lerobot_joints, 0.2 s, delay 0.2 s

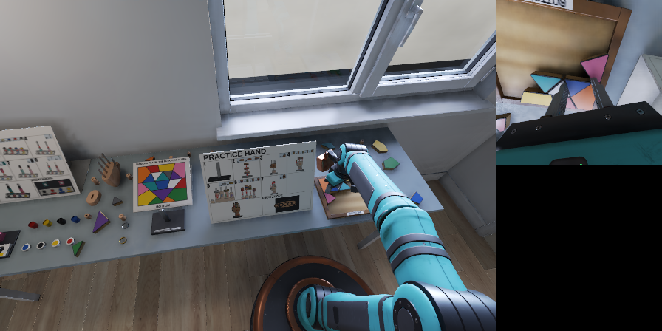R joints 35 -11 130 0 61 -39, 414 -249 38, 0 0 -100, -7 100 0, 44. Camera 140 298 898, 51 -26 -82, -45 -89 1
{"j1.pos": 35.2, "j2.pos": -11.0, "j3.pos": 130.4, "j4.pos": 0.0, "j5.pos": 60.7, "j6.pos": -39.3, "grip.pos": 40}

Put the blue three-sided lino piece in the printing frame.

{"j1.pos": 35.2, "j2.pos": -10.7, "j3.pos": 130.4, "j4.pos": 0.0, "j5.pos": 60.5, "j6.pos": -39.3, "grip.pos": 53}
